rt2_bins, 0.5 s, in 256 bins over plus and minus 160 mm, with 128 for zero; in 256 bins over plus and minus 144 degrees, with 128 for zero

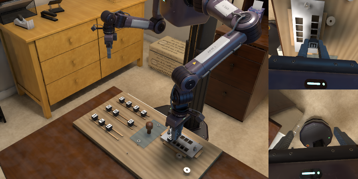R 417 -146 892, 0 0 -100, -34 -94 0, 110. L 336 556 845, 0 0 -100, 90 44 0, 25. Base. Camera 778 1218 1656, -28 -75 -60, -94 35 1

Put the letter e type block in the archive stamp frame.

0 128 128 128 128 128 128 0 128 129 121 128 128 128 211 128 128 128
